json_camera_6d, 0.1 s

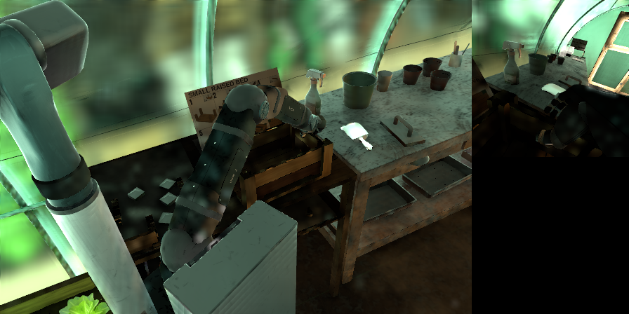R 278 -92 1325, -10 42 90, 90 -36 26, 36, tips 15 21 125, 23 72 126, 6 72 125. Base. Camera 908, -10 -78 -62
{"arm": {"position": [0.278, -0.092, 1.325], "rotation": [-0.432, -0.834, 0.343, 0.896, -0.356, 0.265], "gripper": 0.036, "thumb": [0.015, 0.021, 0.125], "index": [0.023, 0.072, 0.126], "middle": [0.006, 0.072, 0.125]}, "base": [0.000, 0.000, 0.000]}

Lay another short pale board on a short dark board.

{"arm": {"position": [0.264, -0.109, 1.306], "rotation": [-0.446, -0.824, 0.350, 0.889, -0.363, 0.279], "gripper": 0.036, "thumb": [0.015, 0.021, 0.124], "index": [0.023, 0.072, 0.126], "middle": [0.006, 0.073, 0.125]}, "base": [0.000, 0.000, 0.000]}
